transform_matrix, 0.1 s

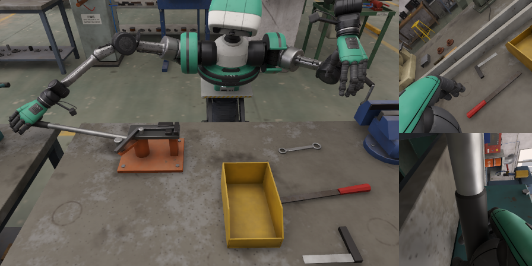R 441 -882 54, -3 -72 -69, 97 -18 15, 21, tips 17 29 124, 21 64 125, 4 65 125, -12 65 122, -27 67 109. L 566 267 326, 1 0 -100, -100 0 -1, 96, tips 15 12 123, 21 -106 124, 4 -106 125, -13 -107 122, -28 -104 102. Camera 1270 -168 707, -77 1 -64, 1 100 0
right matrix: 0.230 0.973 -0.028 0.441 0.666 -0.178 -0.724 -0.882 -0.709 0.148 -0.689 0.054; gripper: 0.021; thumb: 0.017 0.029 0.124; index: 0.021 0.064 0.125; middle: 0.004 0.065 0.125; ring: -0.012 0.065 0.122; little: -0.027 0.067 0.109
left matrix: 0.004 -1.000 0.007 0.566 -1.000 -0.004 -0.005 0.267 0.005 -0.007 -1.000 0.326; gripper: 0.096; thumb: 0.015 0.012 0.123; index: 0.021 -0.106 0.124; middle: 0.004 -0.106 0.125; ring: -0.013 -0.107 0.122; little: -0.028 -0.104 0.102

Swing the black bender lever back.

right matrix: 0.229 0.972 -0.052 0.452 0.669 -0.196 -0.717 -0.880 -0.707 0.129 -0.695 0.051; gripper: 0.006; thumb: 0.017 0.050 0.119
left matrix: 0.005 -1.000 0.005 0.566 -1.000 -0.005 -0.004 0.267 0.004 -0.005 -1.000 0.326
